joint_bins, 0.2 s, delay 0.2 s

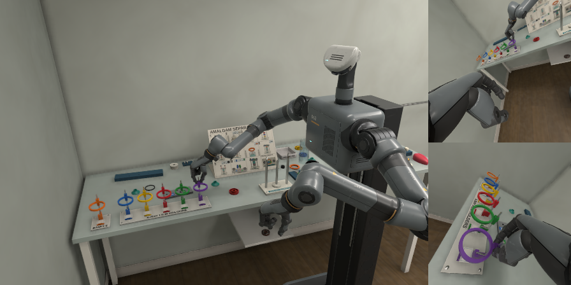R joints 18 62 -37 108 26 -63 70, 589 -323 960, 3 5 -100, 94 -34 1, 0, tips 17 35 123, 24 57 125, 6 45 63, -14 43 57. L joints 0 65 10 127 89 -78 -21, 469 299 1108, 0 0 -100, -59 81 0, 13, tips 17 -26 123, 25 -67 125, 6 -44 75, -13 -41 67. Torso joints 767. Base. Camera 825 1024 1754, -22 -89 -40, -97 25 -4

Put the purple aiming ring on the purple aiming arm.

128 129 129 131 129 125 129 0 128 128 128 128 128 128 128 128 128 128 128 128 127 128 129 129 128 128 128 33 128 128 128 128 128 128 128 128 128 128 128 128 128 128 128 128
